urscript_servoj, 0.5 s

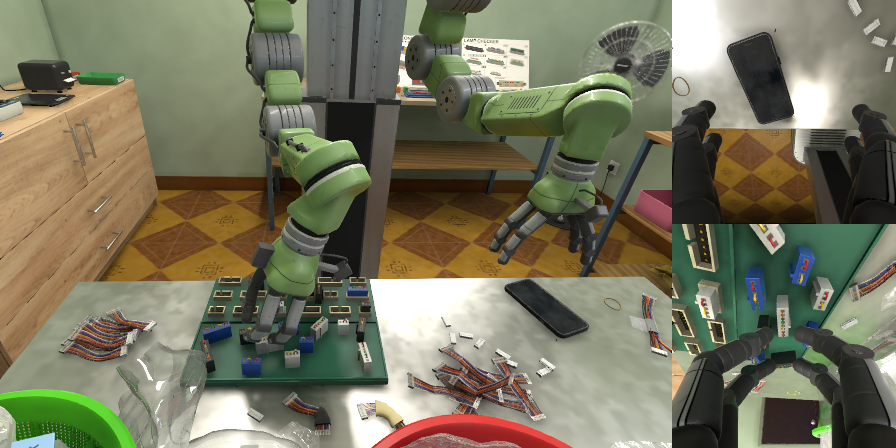R joints -14 22 17 65 110 128 128, 593 -178 70, 10 -39 -91, 97 25 0, 18, tips 18 -17 147, 18 17 147, -18 17 147, -18 -17 146. L joints 15 -23 80 50 129 137 -157, 467 302 117, 0 0 -100, 0 -100 0, 126, tips 18 74 147, 18 -74 147, -18 -74 147, -18 74 147. Torso joints 694. Base. Camera 998 -104 490, -85 6 -51, 5 100 4
servoj([-0.2387, 0.3795, 0.2882, 1.1415, 1.9162, 2.2321, 2.2320]) # right
rq_move(218) # right
set_thumb([0.018, -0.017, 0.147]) # right
set_index([0.018, 0.017, 0.147]) # right
set_middle([-0.018, 0.017, 0.147]) # right
set_ring([-0.018, -0.017, 0.146]) # right
servoj([0.2637, -0.3946, 1.3944, 0.8704, 2.2438, 2.3824, -2.7322]) # left
rq_move(0) # left
set_thumb([0.018, 0.074, 0.147]) # left
set_index([0.018, -0.074, 0.147]) # left
set_middle([-0.018, -0.074, 0.147]) # left
set_ring([-0.018, 0.074, 0.147]) # left
set_torso([0.694])
set_base([0.000, 0.000, 0.0000])

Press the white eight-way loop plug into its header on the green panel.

servoj([-0.2383, 0.3864, 0.2429, 1.1307, 1.9694, 2.1536, 2.3014]) # right
rq_move(227) # right
set_thumb([0.018, -0.014, 0.147]) # right
set_index([0.018, 0.014, 0.147]) # right
set_middle([-0.018, 0.014, 0.147]) # right
set_ring([-0.018, -0.015, 0.146]) # right
set_base([0.000, 0.000, 0.0001])
